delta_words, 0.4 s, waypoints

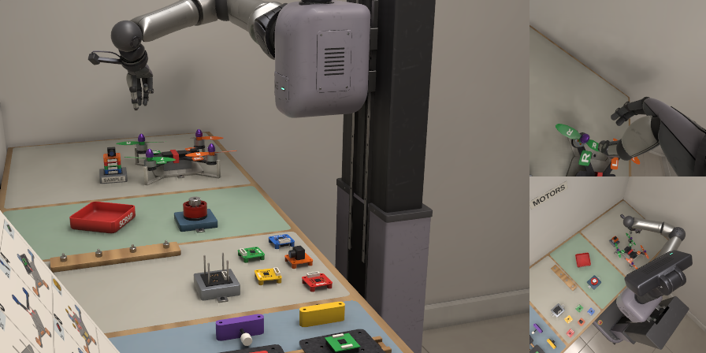R -315 361 1712, 0 100 0, 14 0 99, 37, tips 12 15 105, 20 64 106, 5 64 105, -9 33 55. Base. Camera 523, 0 31 95, 100 1 0

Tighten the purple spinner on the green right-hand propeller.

done
